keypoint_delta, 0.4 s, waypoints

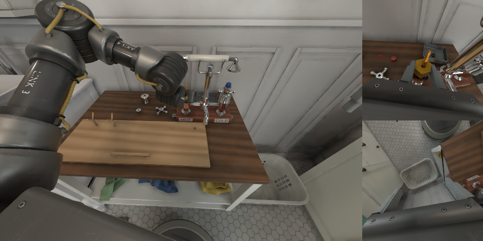R 462 187 225, 0 100 0, -96 0 28, 110. L 24 324 504, 27 53 81, 95 0 -32, 36. Base. Head 16 44. Camera 458, 0 70 72, 100 0 0

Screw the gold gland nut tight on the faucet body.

R500500500 L464501523549502447594502466 B500500500
